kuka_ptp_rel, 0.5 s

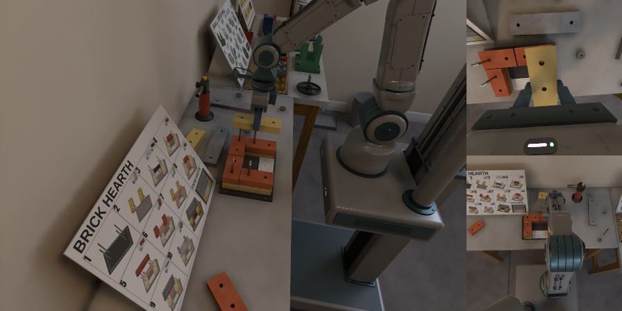R joints -3 6 -2 128 1 46 0, 415 5 146, 0 0 -100, 1 -100 0, 49. Torso joints 513. Base. Camera 397 753 683, 8 -73 -68, -98 -17 6

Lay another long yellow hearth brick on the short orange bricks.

PTP_REL {A1 0.00, A2 1.96, A3 0.07, A4 1.03, A5 0.13, A6 -2.99, A7 -0.03}
GRIP(38.4)
